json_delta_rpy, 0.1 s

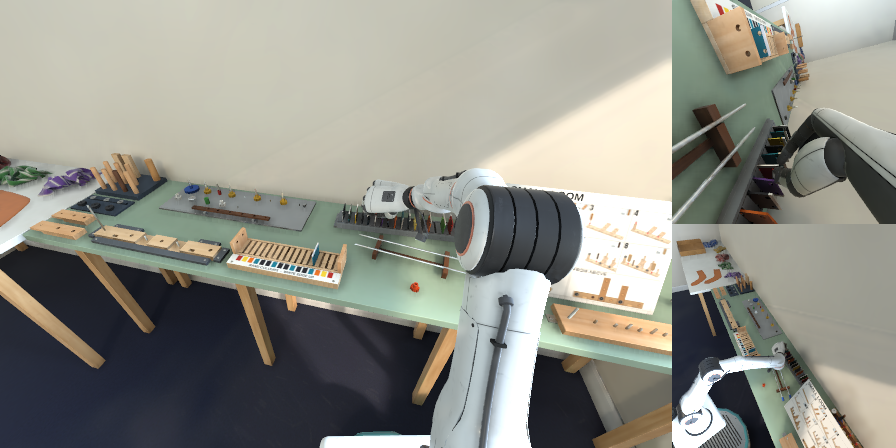R 792 5 78, 65 -3 -76, 20 97 13, 0, tips 21 53 176, 23 80 178, 9 62 105, -14 57 94, -30 56 85. Camera 28 155 643, 78 -1 -62, -1 -100 0

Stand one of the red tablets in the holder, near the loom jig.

{"arm": {"position": {"x": -0.1, "y": -0.3, "z": -0.9}}}
